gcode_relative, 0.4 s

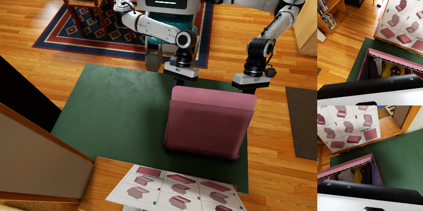R 611 132 234, 58 -4 -82, -36 -91 -22, 2. L 600 409 227, 57 8 -81, 42 -88 22, 2. Base. Camera 986 180 903, -46 -15 -87, -22 97 -5

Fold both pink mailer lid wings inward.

T1 G91 G1 X0.8 Y1.0 Z0.5 A1.2 B0.0 C-1.8 S4.2
T2 G91 G1 X1.0 Y-1.5 Z0.4 A-1.5 B0.0 C2.5 S3.2
